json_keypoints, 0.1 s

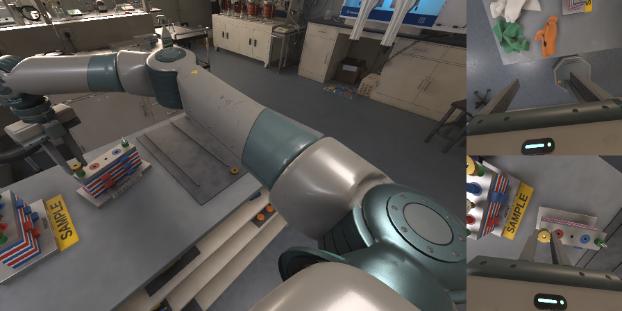R 734 -9 145, 0 0 -100, 32 -95 0, 29. L 385 379 380, -1 -1 -100, 0 -100 1, 128. Base. Head -43 42. Camera 117 -55 570, 53 -51 -68, -69 -73 0
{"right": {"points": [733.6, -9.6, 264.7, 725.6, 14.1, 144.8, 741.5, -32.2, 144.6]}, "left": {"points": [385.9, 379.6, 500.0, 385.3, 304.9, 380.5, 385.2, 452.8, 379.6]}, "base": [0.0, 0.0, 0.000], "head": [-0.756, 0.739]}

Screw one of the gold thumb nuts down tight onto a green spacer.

{"right": {"points": [733.8, -9.9, 261.9, 728.0, 7.2, 142.0, 739.5, -26.1, 141.9]}, "left": {"points": [385.7, 379.4, 500.2, 385.0, 304.6, 380.7, 384.9, 452.6, 379.7]}, "base": [0.1, 0.0, -0.001], "head": [-0.754, 0.739]}
